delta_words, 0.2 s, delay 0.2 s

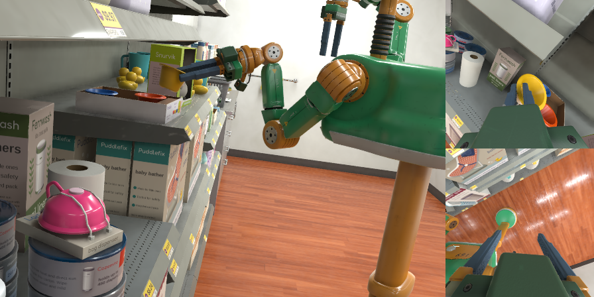R 328 3 1479, 0 100 0, 57 0 82, 80. L -84 97 1144, -91 31 -28, -42 -57 71, 12. Camera 478, 3 23 97, 99 -13 0

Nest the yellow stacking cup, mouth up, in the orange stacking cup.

R right 0 L left 52 down 8 away 77 tipaway 7 cw 11 tipright 10 close 5
